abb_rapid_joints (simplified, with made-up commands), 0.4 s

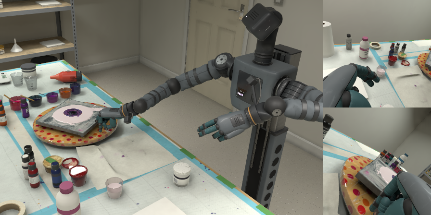R joints 47 43 -48 78 -1 -73 79, 598 -393 61, 29 -31 -91, 62 -66 42, 0, tips 21 44 80, 18 45 123, 6 43 74, -10 40 66, -22 39 60. L joints 128 72 -116 114 115 -39 45, 449 131 283, -6 -71 -71, -100 9 0, 76, tips 15 -1 125, 23 -92 126, 6 -92 126, -10 -40 66, -22 -39 60. Torso joints 693. Camera 1196 814 873, -54 -70 -46, -80 60 4
T_ROB_R: MoveAbsJ [46.8,42.9,-48.1,77.7,-1.3,-72.8,78.6], v10, fine, tool0;
T_ROB_R: g_MoveTo 0.0;
T_ROB_R: Set_thumb [20.5,43.9,80.2];
T_ROB_R: Set_index [17.7,45.0,123.5];
T_ROB_R: Set_middle [6.1,43.2,74.3];
T_ROB_R: Set_ring [-10.0,40.3,66.2];
T_ROB_R: Set_little [-22.4,38.5,59.6];
T_ROB_L: MoveAbsJ [127.5,71.9,-116.3,113.7,115.1,-39.2,45.3], v10, fine, tool0;
T_ROB_L: g_MoveTo 76.2;
T_ROB_L: Set_thumb [15.3,-0.9,124.7];
T_ROB_L: Set_index [23.1,-92.0,125.6];
T_ROB_L: Set_middle [5.8,-92.2,125.5];
T_ROB_L: Set_ring [-10.0,-40.0,66.0];
T_ROB_L: Set_little [-21.6,-38.7,59.9];
Set_torso [693.0];

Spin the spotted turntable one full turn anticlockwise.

T_ROB_R: MoveAbsJ [41.8,46.1,-47.2,82.5,-2.1,-72.8,81.4], v80, fine, tool0;
T_ROB_R: Set_thumb [20.5,44.5,80.1];
T_ROB_R: Set_index [17.6,46.2,123.5];
T_ROB_R: Set_middle [6.1,43.2,74.2];
T_ROB_R: Set_ring [-10.0,40.4,66.5];
T_ROB_R: Set_little [-22.1,38.6,60.4];
T_ROB_L: MoveAbsJ [127.5,71.8,-116.3,113.6,115.1,-39.1,45.3], v10, fine, tool0;
T_ROB_L: g_MoveTo 76.4;
T_ROB_L: Set_thumb [15.1,-1.0,124.7];
T_ROB_L: Set_index [23.2,-92.2,125.6];
T_ROB_L: Set_middle [5.8,-92.3,125.5];
T_ROB_L: Set_ring [-10.0,-40.0,65.9];
T_ROB_L: Set_little [-21.4,-38.7,59.9];
